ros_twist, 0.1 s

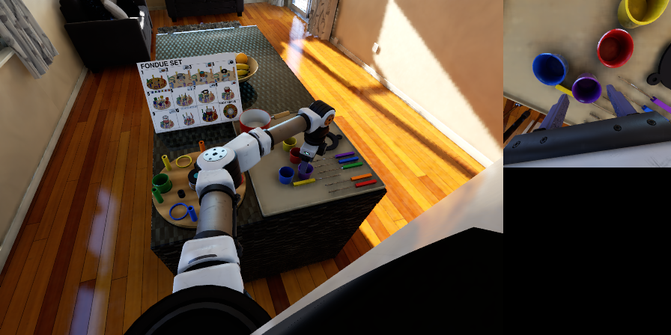R 624 -498 802, 0 0 -100, 50 -87 0, 70. Base. Camera 237 -39 1434, 57 -33 -76, -50 -87 0

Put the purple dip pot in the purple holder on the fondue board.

twist: {linear: {x: 0.001, y: 0.000, z: -0.019}, angular: {x: 0.00, y: 0.00, z: 0.00}}
gripper: {position: 0.070}
cmd_vel: {linear: {x: 0.000, y: 0.000}, angular: {z: 0.00}}
